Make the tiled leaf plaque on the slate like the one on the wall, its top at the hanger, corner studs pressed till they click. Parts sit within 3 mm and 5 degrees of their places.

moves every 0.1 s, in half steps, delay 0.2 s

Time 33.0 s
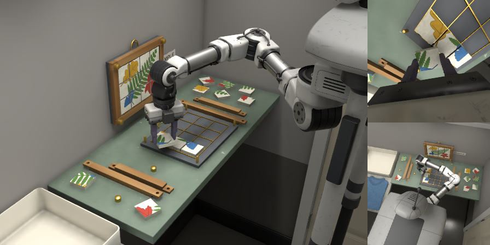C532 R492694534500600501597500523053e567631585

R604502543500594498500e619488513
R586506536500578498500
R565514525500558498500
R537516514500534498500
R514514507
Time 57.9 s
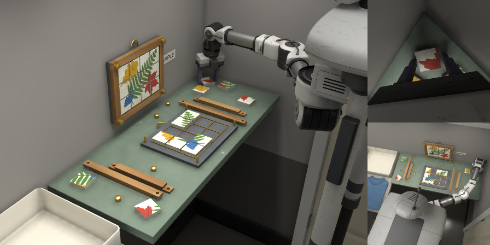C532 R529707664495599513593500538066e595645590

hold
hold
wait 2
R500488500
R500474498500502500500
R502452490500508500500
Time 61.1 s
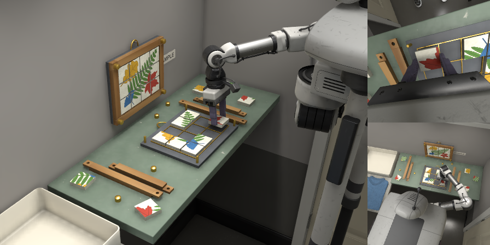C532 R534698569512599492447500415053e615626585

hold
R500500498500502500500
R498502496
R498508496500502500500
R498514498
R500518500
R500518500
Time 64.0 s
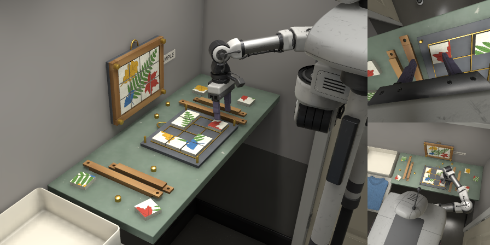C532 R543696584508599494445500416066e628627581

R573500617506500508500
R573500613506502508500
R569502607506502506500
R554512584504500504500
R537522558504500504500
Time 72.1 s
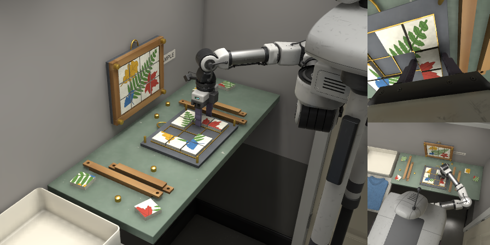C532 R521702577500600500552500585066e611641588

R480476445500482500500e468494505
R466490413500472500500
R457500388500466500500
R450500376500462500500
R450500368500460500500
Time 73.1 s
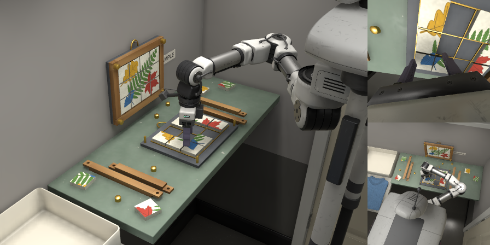C532 R503696531500600501505499600066e570637587

R448500368500460500500e367504442
R450500368500458500500e371508430
R450500368498458502500
R448500370498460502500
R450500374500460502500
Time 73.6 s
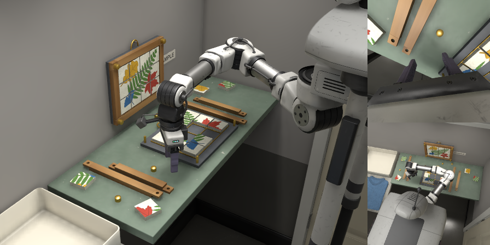C532 R490696497500600501468500595066e537638570

R453502382500462500500
R464508408498470500500
R475516437498480500500
R487520469
R495518488
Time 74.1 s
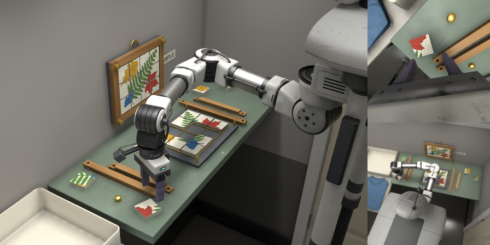C532 R479698469500600500441500581066e517639549

R498512500
R500506502
R500504500
hold
hold
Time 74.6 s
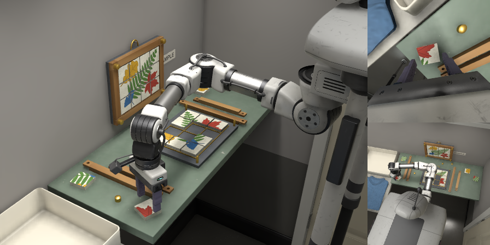C532 R478701466500600500439500579066e516640548

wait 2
R496508500500498500500
R492518500
R494524498
R498524500
R500518500
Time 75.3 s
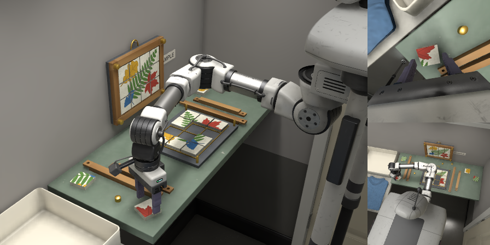C532 R477704466500600500438500579066e516642548

R498512500
hold
R500502500
hold
R500500500500500500477
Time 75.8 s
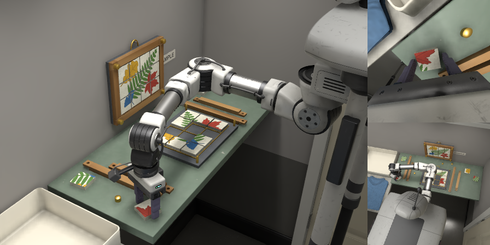C532 R477707466500600500438500579066e516643548

R500500500
hold
hold
hold
hold
hold
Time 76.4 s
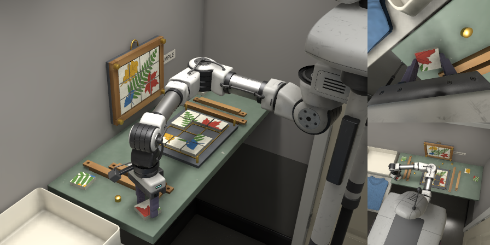C532 R477707466500600500438500579053e516643548

hold
R500486500
R502470504500502500500
R509448514500512500500
R515438531500526500500
R533450561500552500500
R546474588500578500500
R557494606500594498500
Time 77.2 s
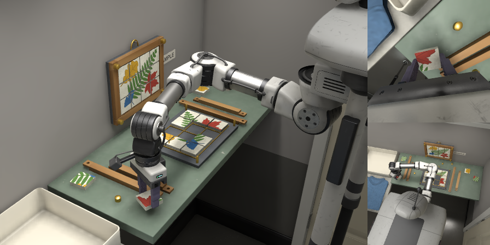C532 R479696470499600500449500586053e521637554

R561500611500600498500e596494590
R563500613502602498500e606498587
R563500615502602498500e614492577
R561500615500602498500
R561500613500602498500
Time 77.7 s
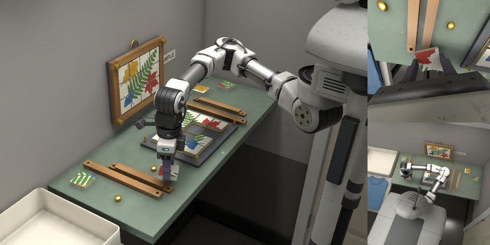C532 R496695500499600500538500593053e545635576

R561500613500602498500
R561500613502602498500
R561500613502602498500
R561500613500600498500
R561500611500600500500
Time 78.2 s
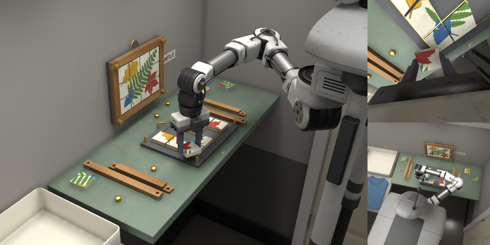C532 R509695527500600500593500536053e580631588

R559502610500598500500
R550506592502584500500
R537512570502564498500e574506493
R522514541502536498500e534508495
R509514518500514500500
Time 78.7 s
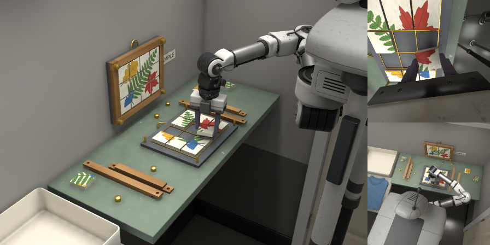C532 R524695553500600500590500457053e609631587

R500510504500502500500
R500506500500500500500
R500504500
hold
hold
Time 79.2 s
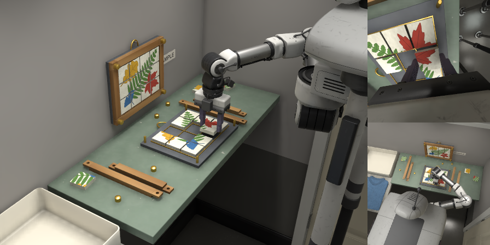C532 R526698557500600500585500447053e611632587

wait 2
R498508500
R498514500
R498518500
R498518500
R500516500
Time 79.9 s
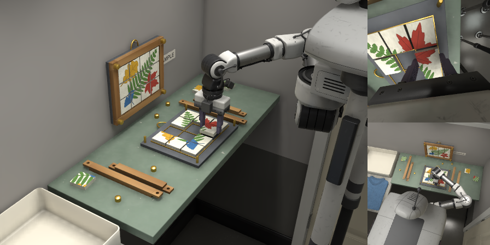C532 R526700557501600500585500447053e610633587

R500510500
hold
hold
hold
R500500500500500500513
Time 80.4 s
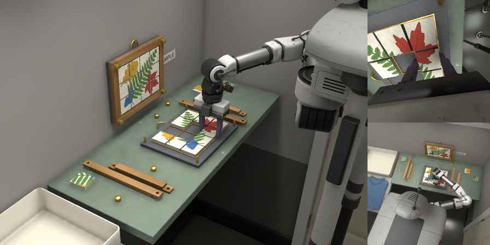C532 R525703557500600500585500447053e610634587

hold
hold
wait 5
R500490500
R502478502
R504468510
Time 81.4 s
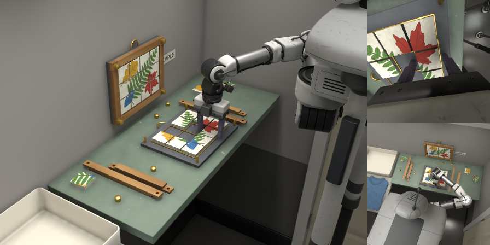C532 R525703557501600500585500447066e610634587

R507466522
R512476554500502500500
R520490587500504500500
R527498613500506500500
R532500625500506500500
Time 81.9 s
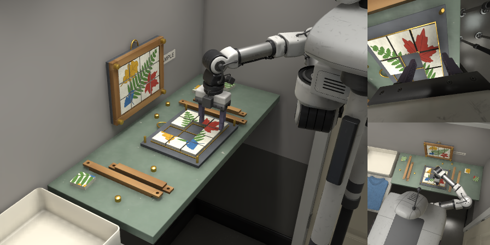C532 R527696564500600500585500447066e616632586

R534500631500506500500
R534500633500506500500
R532500633502506500500
R532500633502506502500
R532500635502506502500
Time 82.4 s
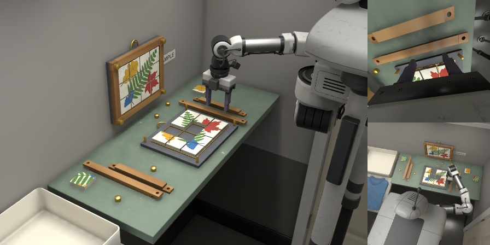C532 R536696600501600500581499442066e625634583

R532500635502506500500
R532500633502506500500
R532500631502506500500
R530500629502506500500
R525502621502504500500
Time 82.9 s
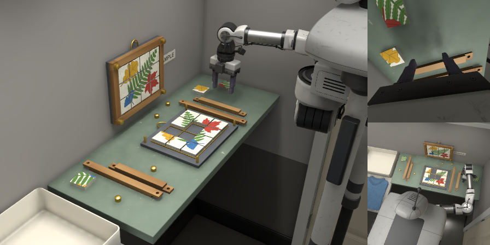C532 R544696630500600500578500438066e621636585

R520510593502504500500
R513518563
R505520532
R501518512
R498512502
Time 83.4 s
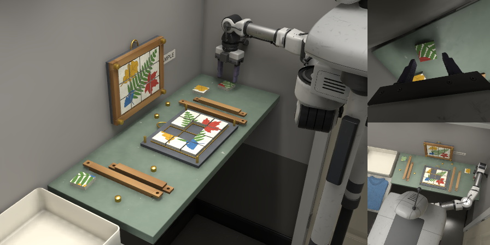C532 R550699654500600500576499435066e611639588

R498508500
hold
R500502500
hold
hold
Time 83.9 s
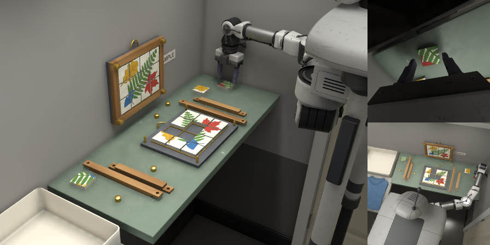C532 R550701654501600501576500435066e611640588

hold
R500508498
R500514496
R502520496
R502518498
R500516500
R500510500
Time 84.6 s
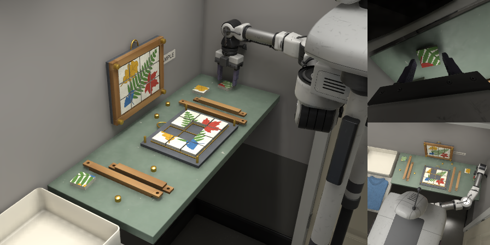C532 R550704654501600500576500435066e612642588

hold
hold
hold
R500500500500500500477
hold
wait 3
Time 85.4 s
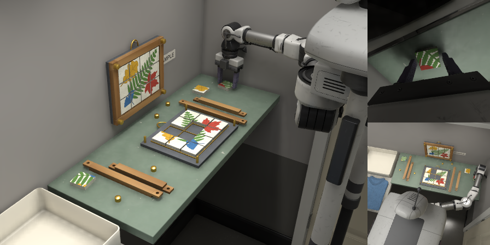C532 R550706654501600500576500435066e612642588

hold
hold
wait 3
R500488500
R500472498500502500500
R496448490500510500500
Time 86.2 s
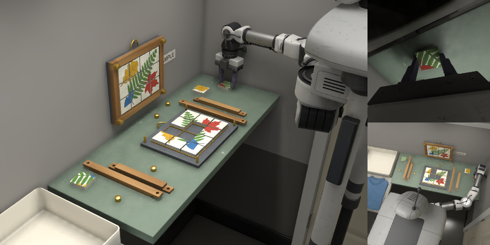C532 R550705654501600500576500435053e612642588

R491436476498522500500
R480448449498548500500
R469472425498570500500
R462492408498586500500
R460498402498594500500
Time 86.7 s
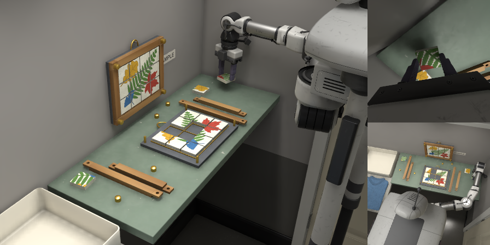C532 R546694645500600500553500415053e615635586

R459500398498598498500e516488493
R457500396498600498500
R457500398498600500500
R457500398498600500500
R460500400498598500500
